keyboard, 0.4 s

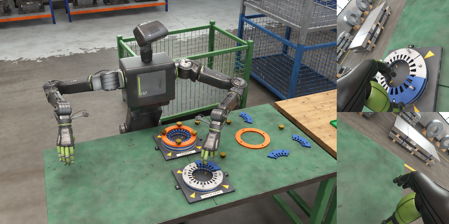R -480 1049 1298, 1 100 0, 17 0 -99, 96, tips 15 -12 123, 21 106 124, 4 106 125, -13 107 122, -28 104 102. L 184 1120 1348, 3 100 -3, 43 2 90, 59, tips 15 -10 124, 24 -84 126, 7 -83 125, -10 -40 66, -21 -40 59. Base. Camera 1217, -1 53 85, 100 1 0

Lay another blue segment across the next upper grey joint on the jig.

R> a1 L> a1 r1 x1 B 0 2 0.2
